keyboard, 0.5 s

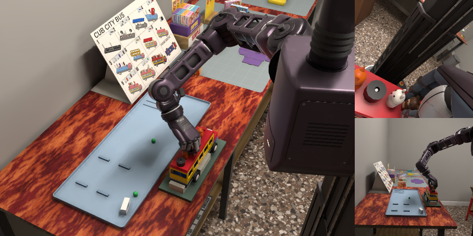R 37 867 850, 0 100 0, 74 0 -67, 11, tips 12 26 105, 20 51 105, 5 50 105, -8 35 48, -18 35 44. Base. Camera 987, 0 66 75, 100 0 0

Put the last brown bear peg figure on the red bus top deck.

> r2 z5 thumb 0 -12 2 index 1 8 0 middle 0 8 2 ring 0 -1 0
